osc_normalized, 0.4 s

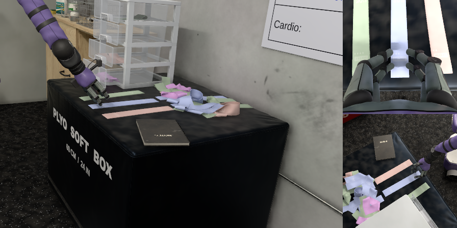R 345 520 634, 43 43 -79, 71 -70 0, 28, tips 18 -22 146, 18 22 147, -18 22 147, -18 -22 147. Camera 840 -768 1068, -15 93 -33, 98 19 10

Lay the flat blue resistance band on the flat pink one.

[-0.009, 0.006, -0.074, 0.000, 0.000, 0.003, 0.56, 0.000, 0.000, 0.000, 0.000, 0.000, 0.000, 0.000, 0.000, 0.000, 0.000, 0.000, 0.000]
